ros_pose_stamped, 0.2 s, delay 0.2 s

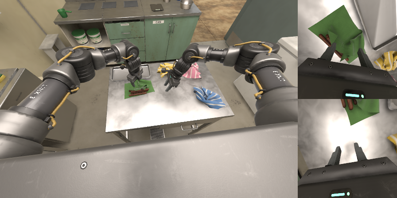R 546 -188 924, 0 31 -95, 100 -1 0, 42. L 619 20 930, 17 -3 -99, 73 -67 14, 68. Base. Head -7 60. Camera 116 -8 1535, 49 -6 -87, -12 -99 0
right_pose: {position: {x: 0.5463, y: -0.1883, z: 0.9243}, orientation: {x: -0.702, y: -0.695, z: -0.112, w: 0.111}}
right_gripper: {position: 0.0416}
left_pose: {position: {x: 0.6188, y: 0.0201, z: 0.9296}, orientation: {x: 0.911, y: 0.403, z: 0.072, w: 0.046}}
left_gripper: {position: 0.0679}
base: {forward: 0.0000, left: 0.0000, turn_left: 0.000}
head: {pan: -0.122, tilt: 1.050}

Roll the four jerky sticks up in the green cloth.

right_pose: {position: {x: 0.5544, y: -0.1832, z: 0.9235}, orientation: {x: -0.701, y: -0.694, z: -0.117, w: 0.116}}
left_pose: {position: {x: 0.6062, y: 0.0216, z: 0.9326}, orientation: {x: 0.863, y: 0.503, z: 0.030, w: 0.052}}
left_gripper: {position: 0.0739}
